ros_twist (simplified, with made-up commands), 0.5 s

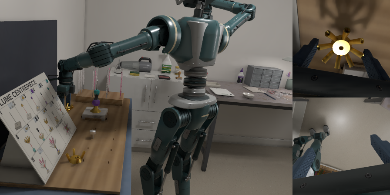R 314 -475 502, 0 0 -100, 0 -100 0, 110. L 349 540 84, 0 0 -100, 73 -69 0, 86. Base. Camera -784 1070 548, 69 -66 -30, -66 -74 11

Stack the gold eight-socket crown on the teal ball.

right_twist: {linear: {x: 0.000, y: 0.000, z: 0.000}, angular: {x: 0.00, y: 0.00, z: 0.00}}
right_gripper: {position: 0.110}
left_twist: {linear: {x: -0.014, y: -0.102, z: 0.200}, angular: {x: -0.01, y: 0.01, z: -0.11}}
left_gripper: {position: 0.076}
cmd_vel: {linear: {x: 0.000, y: 0.000}, angular: {z: 0.000}}
